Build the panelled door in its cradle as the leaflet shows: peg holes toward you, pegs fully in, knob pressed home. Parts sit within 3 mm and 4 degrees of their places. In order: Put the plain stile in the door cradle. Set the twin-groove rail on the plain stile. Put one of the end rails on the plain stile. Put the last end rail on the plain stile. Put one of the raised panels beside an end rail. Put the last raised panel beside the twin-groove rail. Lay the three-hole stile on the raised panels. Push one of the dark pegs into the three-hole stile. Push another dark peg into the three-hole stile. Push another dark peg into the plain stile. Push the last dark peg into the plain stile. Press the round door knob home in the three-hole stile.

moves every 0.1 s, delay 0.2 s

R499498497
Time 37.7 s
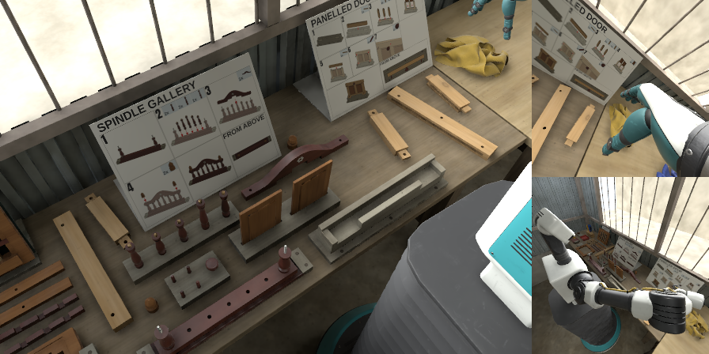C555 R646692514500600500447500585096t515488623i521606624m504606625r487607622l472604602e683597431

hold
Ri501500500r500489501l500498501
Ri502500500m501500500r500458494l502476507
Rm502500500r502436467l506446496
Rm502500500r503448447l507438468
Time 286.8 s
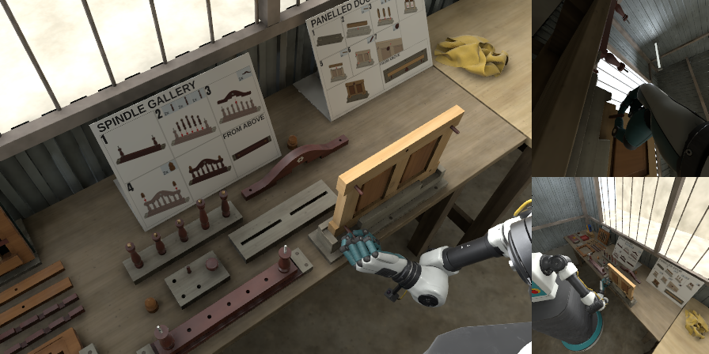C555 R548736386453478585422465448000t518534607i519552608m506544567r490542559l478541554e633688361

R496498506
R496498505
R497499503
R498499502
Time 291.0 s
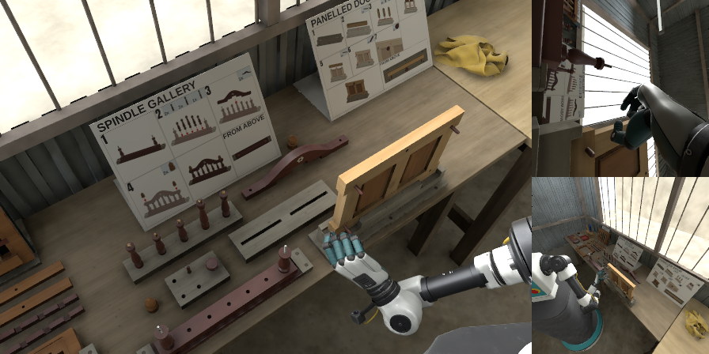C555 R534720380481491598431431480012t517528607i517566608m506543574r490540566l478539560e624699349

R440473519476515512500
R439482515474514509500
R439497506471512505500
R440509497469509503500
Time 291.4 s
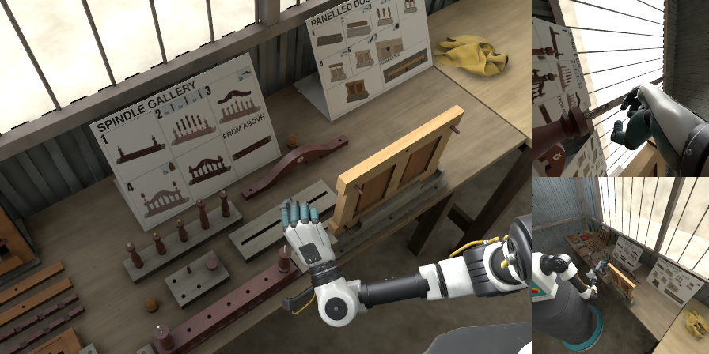C555 R511710388502521598446418519012t517528607i517566607m506543574r490540566l478539560e598708344

R442520487468506500500
R446527481468503499500
R450531477468500497500
R452533475468499496500
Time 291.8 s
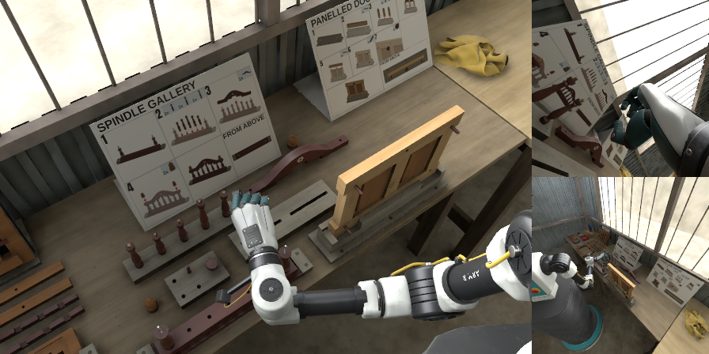C555 R487716386513560579453434558012t517528607i517566607m506543574r490540566l478539560e570708332

R455532475468497495500
R459530476469496495500
R465526481472496495500
R471522486476496496500
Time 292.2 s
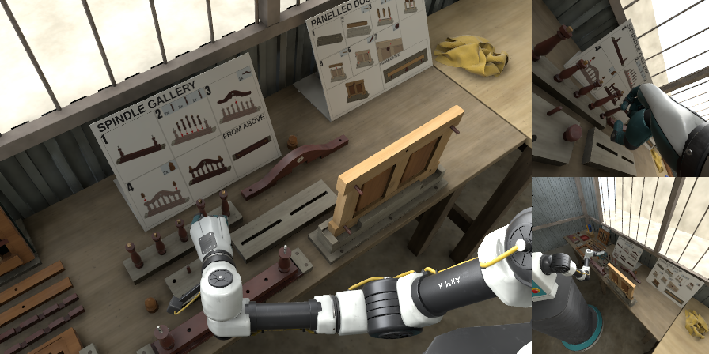C555 R468731375517587546449468580012t517528607i517566607m506543574r490540566l478539560e551701326

R479516492482497497500
R488510496488498498500
R495504499494499499500
hold
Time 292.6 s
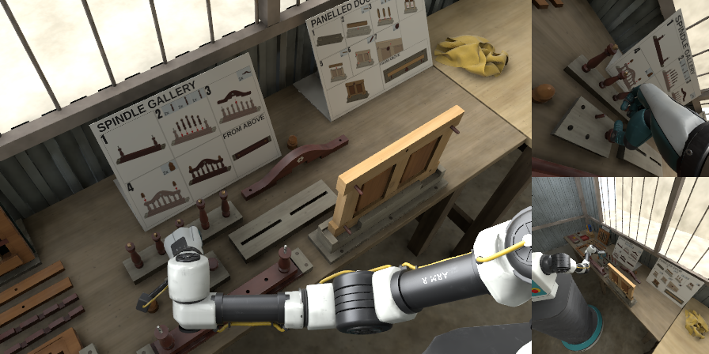C555 R457741369521596518444497583012t517528607i517566607m506543574r490540566l478539560e540693327

R501498499
R501498499500500501500
hold
hold
hold
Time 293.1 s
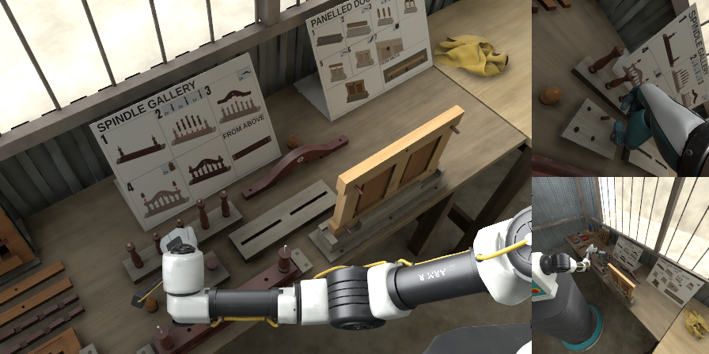C555 R456742369521597515443500582012t517528607i517566607m506543574r490540566l478539560e540693328

hold
hold
R503497499
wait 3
R502507499
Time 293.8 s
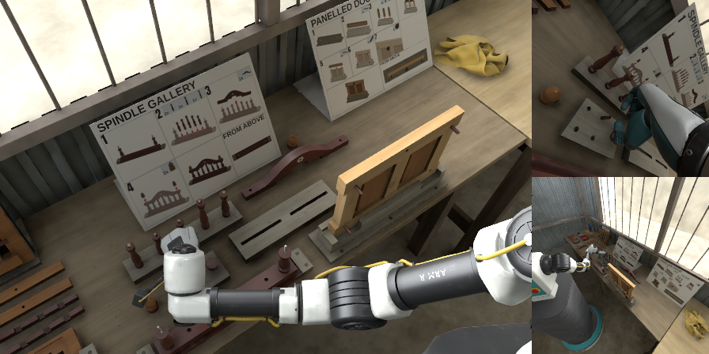C555 R457741369521597515443500582012t517528607i517566607m506543574r490540566l478539560e540693328

R503515499
R503520499
R502517499
R502512498499500500500
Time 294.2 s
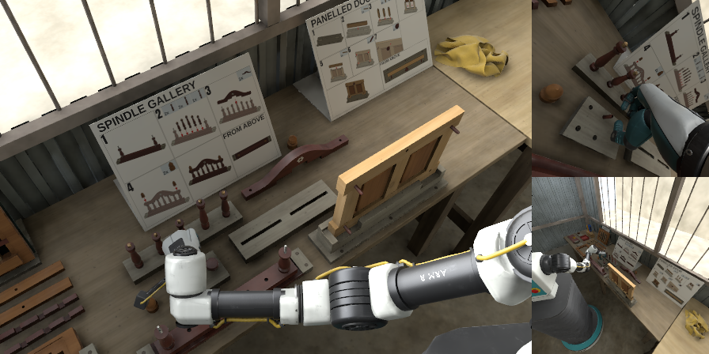C555 R457746369521597515444500583012t517528607i517566607m506543574r490540566l478539560e541694328

R501506499
R501502499
hold
hold
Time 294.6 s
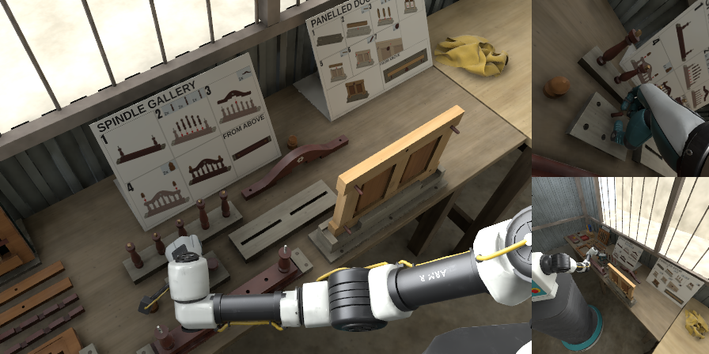C555 R458751369522597514444501583012t517528607i517566607m506543574r490540566l478539560e540693327

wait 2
R500498499
R499498499
hold
R500498499
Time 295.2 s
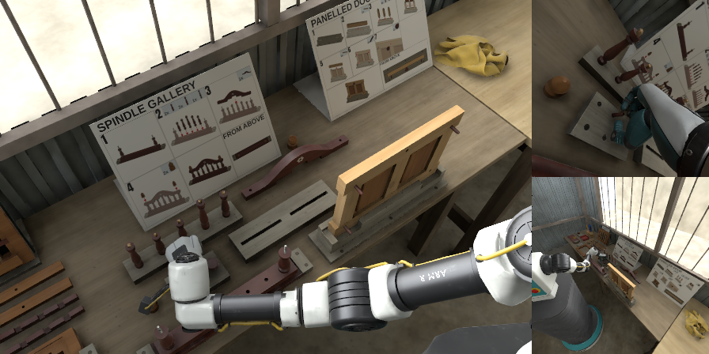C555 R457751369522597514444501583012t517528607i517566607m506543574r490540566l478539560e540693327

R500498499
hold
hold
Rt501505499i501495500
